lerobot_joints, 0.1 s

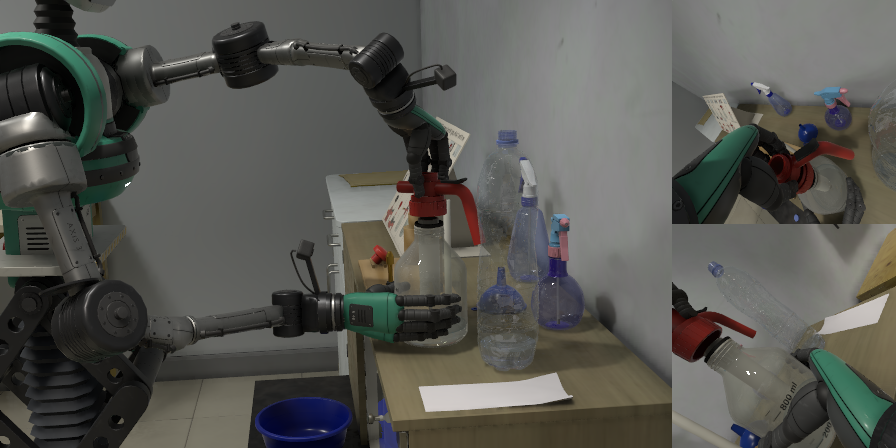R joints 16 19 -49 86 106 52 10, 565 -74 932, 87 50 0, 50 -87 1, 96, tips 15 -14 122, 21 110 122, 4 109 123, -12 109 121, -28 105 101. L joints 104 -13 -103 48 74 -97 107, 570 -71 1103, 0 -1 -100, -65 -76 1, 34, tips 15 -23 124, 21 -71 125, 3 -74 126, -12 -65 122, -27 -88 110. Torso joints 339. Base. Camera 363 -1371 1331, 5 98 -21, 100 -6 -5
{"right_j1.pos": 15.6, "right_j2.pos": 18.9, "right_j3.pos": -48.6, "right_j4.pos": 86.5, "right_j5.pos": 105.8, "right_j6.pos": 51.8, "right_j7.pos": 10.0, "right_grip.pos": 100, "right_thumb_x.pos": 14.5, "right_thumb_y.pos": -13.9, "right_thumb_z.pos": 121.6, "right_index_x.pos": 21.3, "right_index_y.pos": 109.7, "right_index_z.pos": 121.6, "right_middle_x.pos": 4.3, "right_middle_y.pos": 109.5, "right_middle_z.pos": 122.9, "right_ring_x.pos": -12.3, "right_ring_y.pos": 108.6, "right_ring_z.pos": 120.6, "right_little_x.pos": -28.1, "right_little_y.pos": 105.3, "right_little_z.pos": 101.5, "left_j1.pos": 104.0, "left_j2.pos": -13.0, "left_j3.pos": -103.4, "left_j4.pos": 47.6, "left_j5.pos": 74.2, "left_j6.pos": -97.2, "left_j7.pos": 107.1, "left_grip.pos": 36, "left_thumb_x.pos": 14.8, "left_thumb_y.pos": -23.4, "left_thumb_z.pos": 123.9, "left_index_x.pos": 20.8, "left_index_y.pos": -71.4, "left_index_z.pos": 125.3, "left_middle_x.pos": 3.4, "left_middle_y.pos": -73.7, "left_middle_z.pos": 126.2, "left_ring_x.pos": -12.3, "left_ring_y.pos": -65.0, "left_ring_z.pos": 122.0, "left_little_x.pos": -27.2, "left_little_y.pos": -87.8, "left_little_z.pos": 109.6, "t1.pos": 339.3, "forward.pos": 0.0, "left.pos": 0.0, "turn_left.pos": 0.0}

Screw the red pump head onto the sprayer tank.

{"right_j1.pos": 15.6, "right_j2.pos": 18.9, "right_j3.pos": -48.6, "right_j4.pos": 86.5, "right_j5.pos": 105.9, "right_j6.pos": 51.8, "right_j7.pos": 10.1, "right_grip.pos": 97, "right_thumb_x.pos": 13.4, "right_thumb_y.pos": -4.4, "right_thumb_z.pos": 123.5, "right_index_x.pos": 20.4, "right_index_y.pos": 100.1, "right_index_z.pos": 124.6, "right_middle_x.pos": 4.6, "right_middle_y.pos": 107.4, "right_middle_z.pos": 123.4, "right_ring_x.pos": -11.4, "right_ring_y.pos": 105.2, "right_ring_z.pos": 121.5, "right_little_x.pos": -28.1, "right_little_y.pos": 106.3, "right_little_z.pos": 101.5, "left_j1.pos": 104.1, "left_j2.pos": -12.9, "left_j3.pos": -103.4, "left_j4.pos": 47.8, "left_j5.pos": 74.2, "left_j6.pos": -97.1, "left_j7.pos": 107.1, "left_grip.pos": 20, "left_thumb_x.pos": 19.8, "left_thumb_y.pos": -62.1, "left_thumb_z.pos": 108.7, "left_index_x.pos": 20.0, "left_index_y.pos": -46.5, "left_index_z.pos": 117.4, "left_middle_x.pos": 4.5, "left_middle_y.pos": -55.8, "left_middle_z.pos": 119.9, "left_ring_x.pos": -12.3, "left_ring_y.pos": -64.5, "left_ring_z.pos": 121.9, "left_little_x.pos": -27.0, "left_little_y.pos": -88.2, "left_little_z.pos": 109.6, "t1.pos": 339.3, "forward.pos": 0.0, "left.pos": 0.0, "turn_left.pos": 0.0}
